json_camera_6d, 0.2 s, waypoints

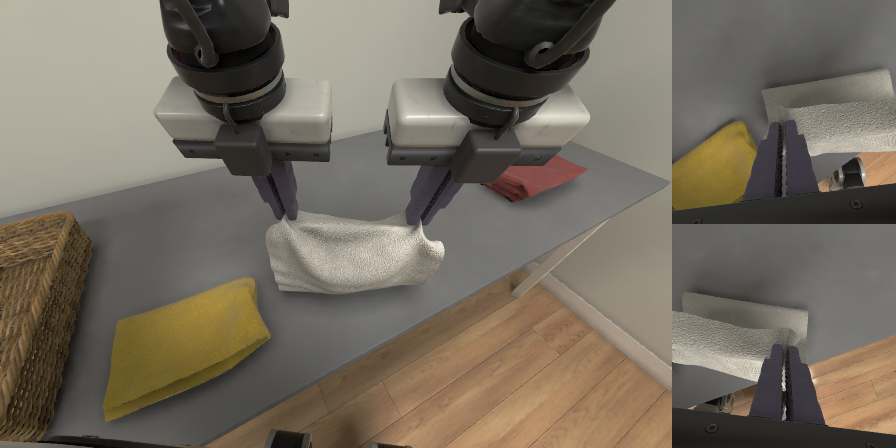R 109 -14 316, 1 46 89, 100 1 -2, 5. L -68 -21 328, 1 47 88, 100 4 -3, 5. Base. Head 6 46. Camera 1235, 0 -70 -72
{"right": {"position": [0.109, -0.014, 0.316], "rotation": [0.014, -0.887, 0.461, 1.000, 0.008, -0.016], "gripper": 0.005}, "left": {"position": [-0.068, -0.021, 0.328], "rotation": [0.045, -0.883, 0.467, 0.999, 0.037, -0.027], "gripper": 0.005}, "base": [0.000, 0.000, 0.000], "head": [0.099, 0.799]}

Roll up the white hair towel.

{"right": {"position": [0.109, 0.008, 0.324], "rotation": [0.014, -0.850, 0.526, 1.000, 0.006, -0.017], "gripper": 0.007}, "left": {"position": [-0.068, 0.001, 0.336], "rotation": [0.045, -0.849, 0.526, 0.999, 0.035, -0.030], "gripper": 0.007}, "base": [0.000, 0.000, 0.000], "head": [0.098, 0.799]}
